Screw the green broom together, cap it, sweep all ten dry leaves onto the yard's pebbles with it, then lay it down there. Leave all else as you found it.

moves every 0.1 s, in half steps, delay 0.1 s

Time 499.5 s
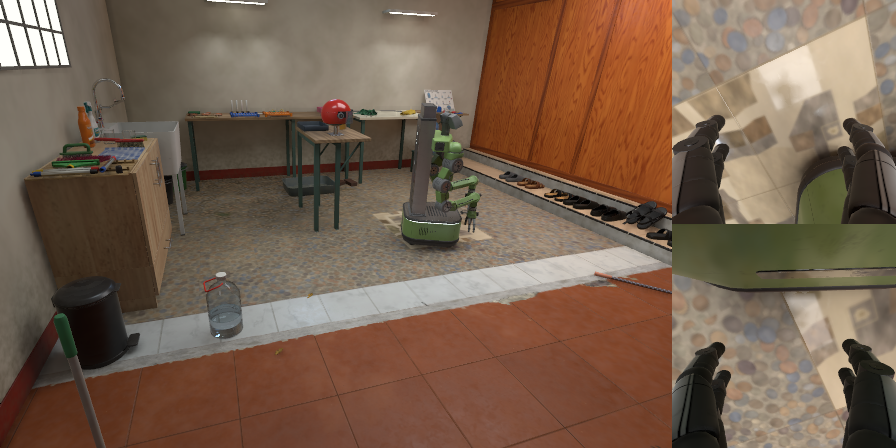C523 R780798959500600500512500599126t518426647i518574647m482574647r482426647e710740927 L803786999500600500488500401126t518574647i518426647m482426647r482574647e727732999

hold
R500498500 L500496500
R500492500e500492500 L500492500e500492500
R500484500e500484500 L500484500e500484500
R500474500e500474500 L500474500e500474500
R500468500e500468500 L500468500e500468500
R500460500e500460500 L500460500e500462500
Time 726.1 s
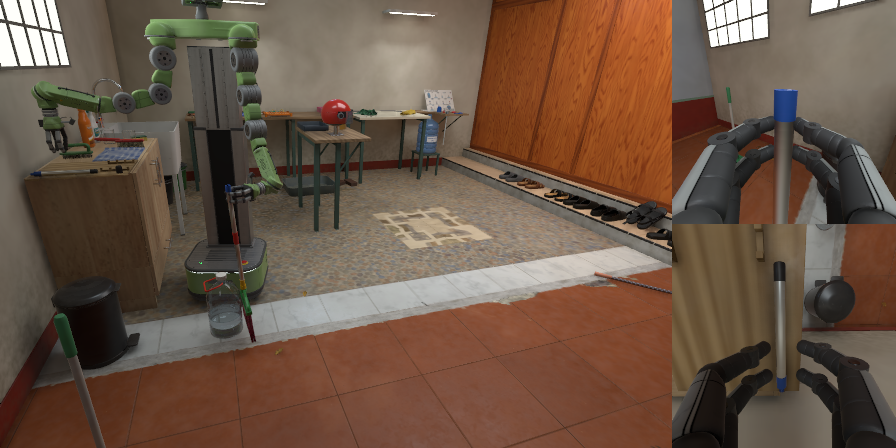C523 R179596693500600500532500405028t518478647i518522647m482522646r482478646e244547732 L384639658432501426426501568015t518515646i518485647m482484646r482515645e400577743

hold
hold
R503500502
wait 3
R497508500
R492522501
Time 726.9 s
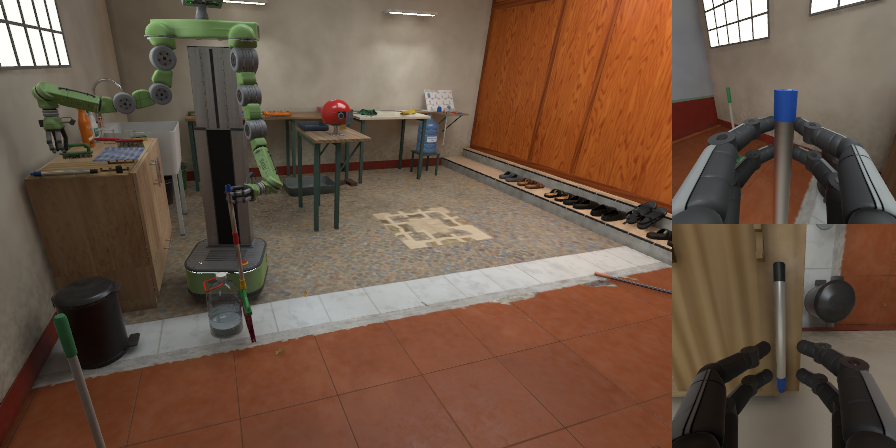C523 R179597693500600500532500405028t518478647i518522647m482522646r482478646e245547732 L384639658432501426426501568015t518515646i518485647m482484646r482515645e400577743

R483544500
R476562500499502502500
R471572499
R473572500 Lr500467482
R478562499
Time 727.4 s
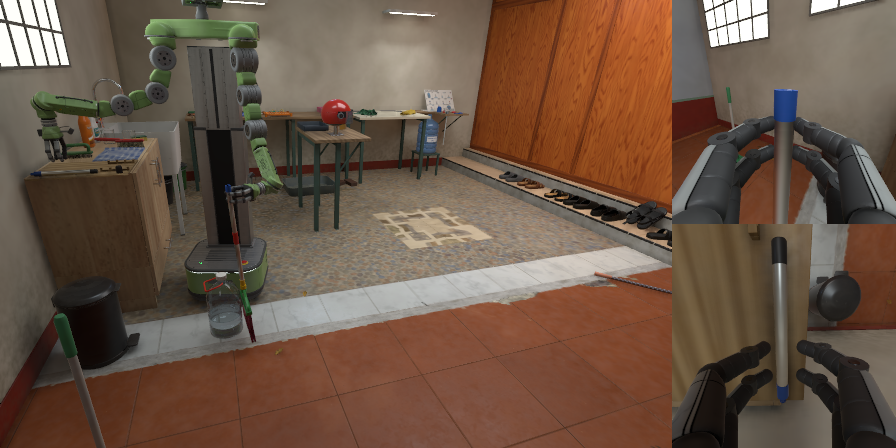C523 R174609693500600500531500405028t518478647i518522647m482522646r482478646e241550731 L384639658432501426426501568015t518515646i518485647m482484646r482515645e400577743

R486552500
R494540501499502502500
R500530503
R500518503
R500510503
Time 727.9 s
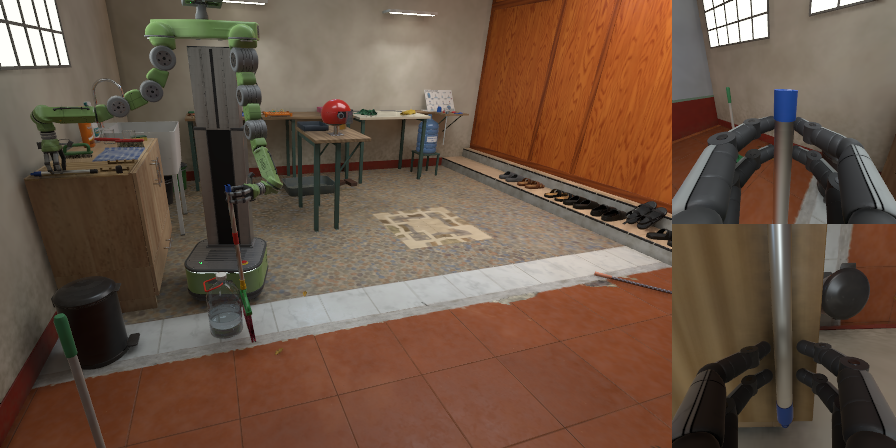C523 R171622693500600500530500405028t518478647i518522647m482522646r482478646e238551730 L383639658432501426426501568015t518515646i518485647m482484646r482515645e400577743

hold
hold
R502498501
Rt500503500i500497500m500498500r500502500
Rt500505500i500495500m500496500r500504500
Rt500505500i500495500m500495500r500504500
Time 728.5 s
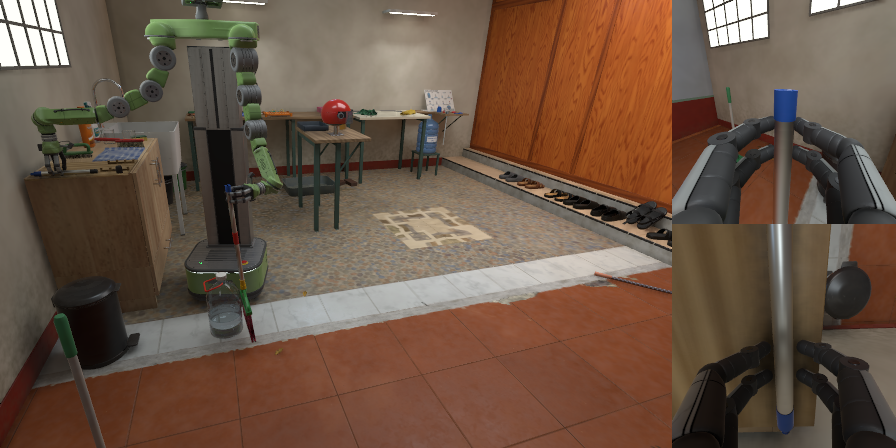C523 R171624692500600500530500405027t518479647i518522647m482522646r482479646e238551730 L384639658432501426426501568015t518515646i518485647m482484646r482515645e400577743

Rt500505500i500495500m500495500r500504500
Rt500501500i500494500m500495500r500504500
Ri500499500m500501500r500505500
Rt500511496i500486494m500487495r500513495
Rt500521491i500472486m500473487r500527487
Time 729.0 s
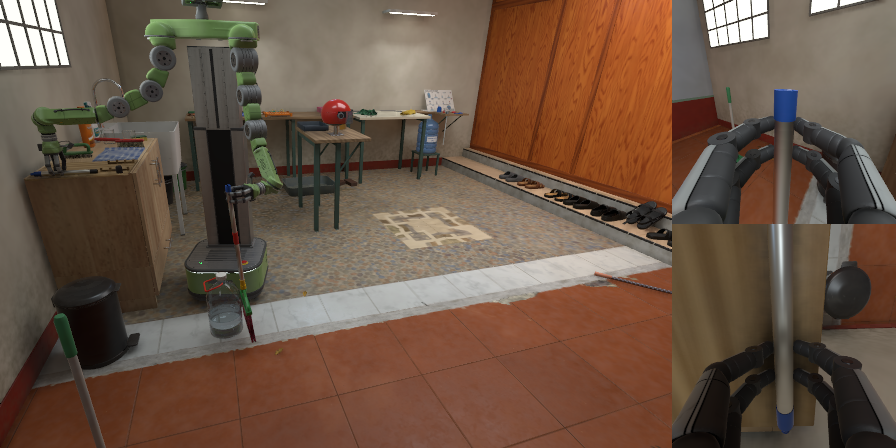C523 R171624692500600500530500405019t518482647i518517648m482518647r482482647e238551730 L384639658432501426426501568015t518515646i518485647m482484646r482515645e400577743

Rt500528485i500462477m500462478r500536478
Ri500463478m500464479r500535479
hold
hold
hold
R502490501
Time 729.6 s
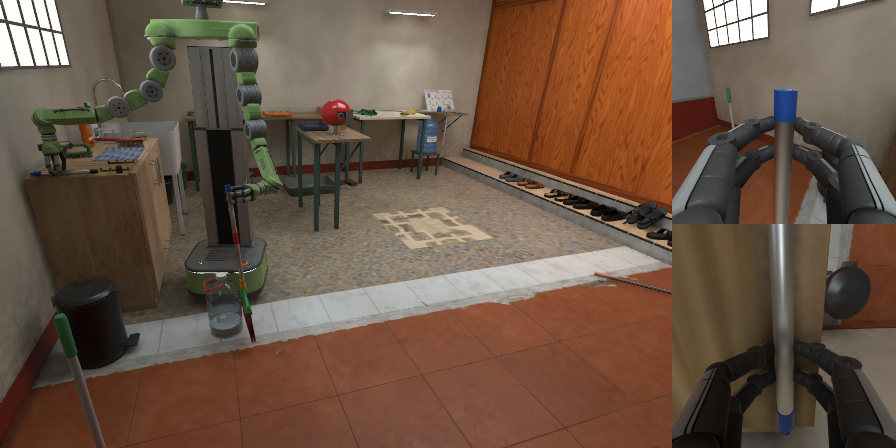C523 R171624692500600500530500405015t518485646i518516646m482516646r482485646e238551730 L384639658432501426426501568015t518515646i518485647m482484646r482515645e400577743

R502480501
R502466501 Li499538477m499536479r499467483
R506454502
R520446500e518504503
R540442496
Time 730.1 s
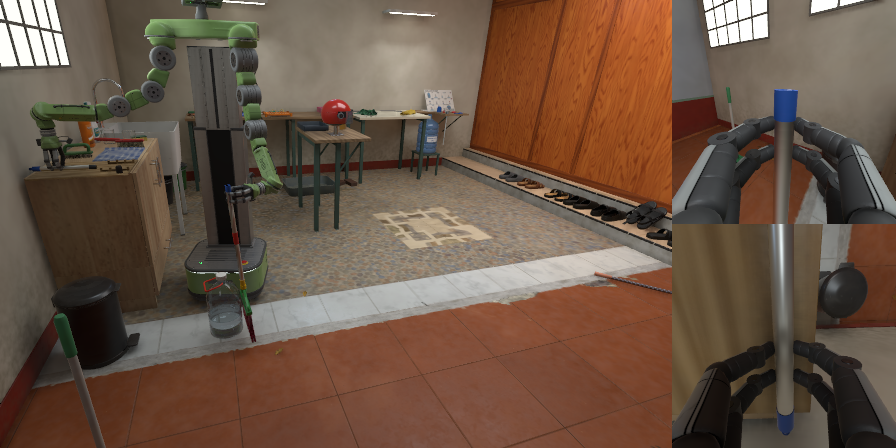C523 R171617692500600500530500405015t518485646i518516646m482516646r482485646e239550730 L383639658432501426426501568015t518515646i518485647m482485646r482515645e400577743

R567444492
R591450486500502500500
R610456483
R619458482501502498500
R623460480501502496500
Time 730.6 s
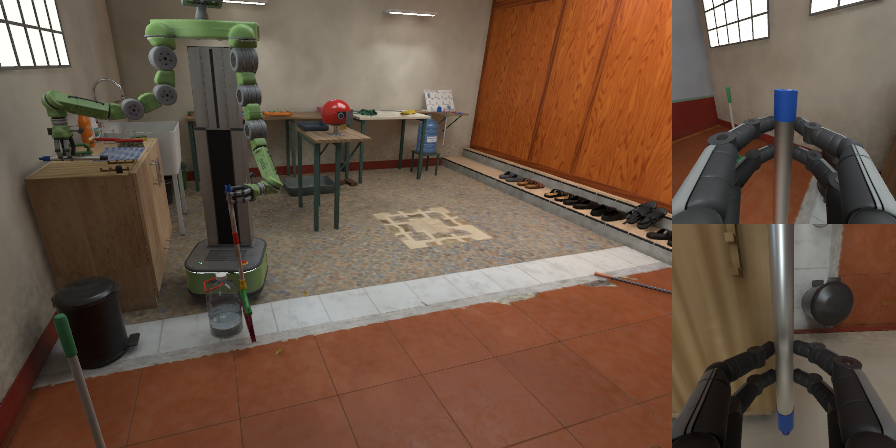C523 R192604689498600499529500404015t518485646i518516646m482516646r482485646e253554733 L384639658432501426426501568015t518515646i518485647m482485646r482515645e400577743

R623464480502502494500
R624470478503502492500
R623476475503502490500
R625478474501502488500
R626480475502504487500
